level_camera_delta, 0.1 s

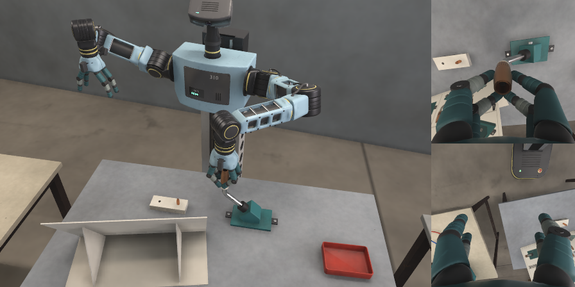R -427 645 1102, 0 100 0, 94 0 -35, 112, tips 19 -66 131, 19 66 131, -19 66 131, -19 -66 131. L 33 782 766, 0 100 0, 95 0 -31, 22, tips 18 18 131, 19 -20 131, -19 -7 127, -19 8 127. Base. Camera 972, 1 63 77, 100 -1 0

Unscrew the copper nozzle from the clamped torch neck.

R500500500t500500500i500500500m500500500r500500500 L501500500500496500502t500502500i500498500m500498500r500502500 B500500500
